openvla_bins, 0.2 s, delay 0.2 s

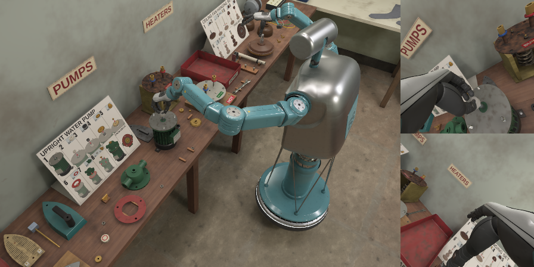R 289 -585 1894, -40 50 77, -85 -51 -10, 96, tips 15 -12 123, 21 106 124, 4 106 125. L -182 -109 1609, -4 67 74, 98 19 -12, 12, tips 15 -33 124, 24 -60 125, 7 -61 125. Base. Camera 1347, 0 -67 -74

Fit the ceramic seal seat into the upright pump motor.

128 128 128 128 128 128 255 128 128 128 128 128 128 128 128 128 128 128 128 128 128 128 6 129 122 126 128 130 127 128 128 127 128 128 128
